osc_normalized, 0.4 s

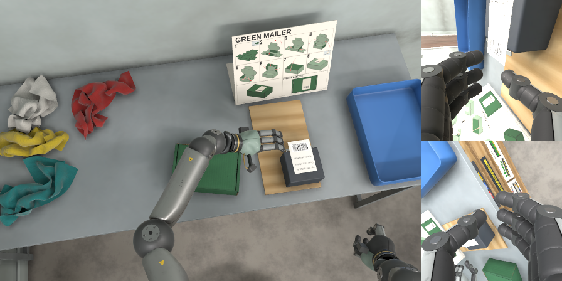R 518 -62 209, 45 0 -89, -89 2 -45, 12, tips 0 -16 145, 23 14 146, 0 14 147, -23 14 147. L 719 264 139, 41 -80 -44, -21 39 -90, 21, tips 0 20 145, 23 -19 147, 0 -19 146, -23 -19 147. Base. Camera 292 341 1302, 30 11 -95, 35 -94 0

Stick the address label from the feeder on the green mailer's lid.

[0.000, 0.000, 0.000, 0.000, 0.000, 0.000, 0.82, 0.000, 0.000, 0.000, 0.000, 0.000, 0.000, 0.000, 0.000, 0.000, 0.000, 0.000, 0.000, 0.084, -0.113, -0.275, -0.176, -0.087, 0.034, 0.67, 0.000, 0.000, 0.000, 0.000, 0.000, 0.000, 0.000, 0.000, 0.000, 0.000, 0.000, 0.000, 0.000, 0.000, 0.000]
